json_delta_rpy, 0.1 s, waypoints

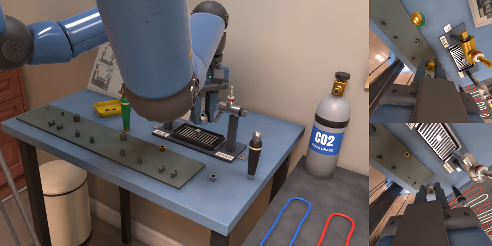R 543 -67 976, 0 0 -100, 82 -57 0, 26. L 546 97 980, 0 0 -100, 73 -68 0, 25. Base. Camera -143 -435 1360, 76 46 -46, 54 -84 4

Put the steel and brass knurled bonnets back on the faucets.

{"right": {"position": {"x": 31.7, "y": -7.3, "z": 56.3}, "rotation": {"roll": 0.1, "pitch": -0.1, "yaw": 38.7}, "grip": 0.00}, "left": {"position": {"x": 35.3, "y": -5.9, "z": 58.8}, "rotation": {"roll": 0.0, "pitch": 0.0, "yaw": 34.0}, "grip": 0.00}, "base": {"forward": 0.1, "left": 0.3, "turn_left": 0.0}}
